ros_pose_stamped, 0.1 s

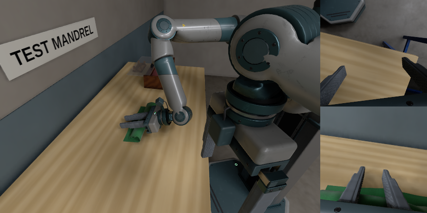R 686 -120 25, 86 -40 -32, -41 -91 1, 40. L 497 317 209, 0 0 -100, 0 100 0, 128. Base. Camera 654 477 519, -17 -80 -58, -98 20 0
right_pose: {position: {x: 0.6861, y: -0.1201, z: 0.0255}, orientation: {x: 0.793, y: -0.170, z: 0.571, w: 0.127}}
right_gripper: {position: 0.0398}
left_pose: {position: {x: 0.4967, y: 0.3166, z: 0.2094}, orientation: {x: 0.000, y: -1.000, z: 0.000, w: 0.001}}
left_gripper: {position: 0.1280}
base: {forward: 0.0000, left: 0.0000, turn_left: 0.000}

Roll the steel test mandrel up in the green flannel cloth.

right_pose: {position: {x: 0.6914, y: -0.1230, z: 0.0343}, orientation: {x: 0.789, y: -0.171, z: 0.576, w: 0.126}}
right_gripper: {position: 0.0455}
left_pose: {position: {x: 0.4972, y: 0.3166, z: 0.2093}, orientation: {x: 0.000, y: -1.000, z: 0.000, w: 0.001}}
base: {forward: 0.0000, left: -0.0001, turn_left: 0.000}
